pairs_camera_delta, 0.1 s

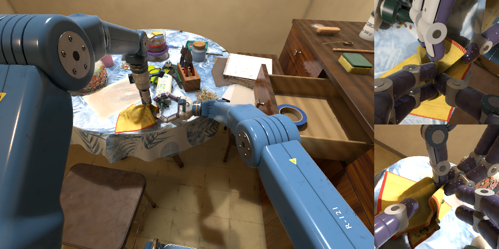R -119 -70 710, -98 -6 20, 9 -99 15, 39, tips 0 -28 146, 12 27 146, -12 27 146. L -158 -87 700, 0 66 75, 30 72 -63, 0, tips 0 5 143, 12 -6 145, -12 -6 145. Head 9 47. Camera 1320, 0 -67 -74

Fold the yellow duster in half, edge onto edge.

R: rotation rx=+0.1 ry=+0.0 rz=-0.1 grip=-1 thumb thumb_x=+0 thumb_y=+0 thumb_z=+0 index index_x=+0 index_y=+0 index_z=+0 middle middle_x=+0 middle_y=+0 middle_z=+0 | L: position x=+0 y=+0 z=+0 thumb thumb_x=+0 thumb_y=-9 thumb_z=-4 index index_x=+0 index_y=+7 index_z=-3 middle middle_x=+0 middle_y=+7 middle_z=-3 | head pan=-0.1 tilt=+0.0
